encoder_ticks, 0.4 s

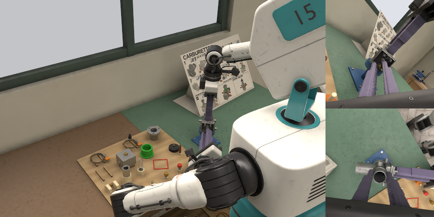R joints 113 16 -121 76 -61 74 -3, 536 -101 141, 0 1 -100, -79 62 0, 34. L joints 47 31 -97 108 -58 -49 -22, 489 -64 88, 79 -62 0, -40 -51 76, 15. Torso joints 388. Base. Camera -355 613 914, 73 -41 -55, -49 -87 1
3339,2233,670,2912,1353,2887,2019,34,2582,2397,940,3280,1392,1488,1793,15,388,0,0,2048

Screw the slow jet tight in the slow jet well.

3341,2233,671,2912,1353,2889,2019,0,2480,2398,1057,3280,1373,1560,2256,15,387,0,0,2048
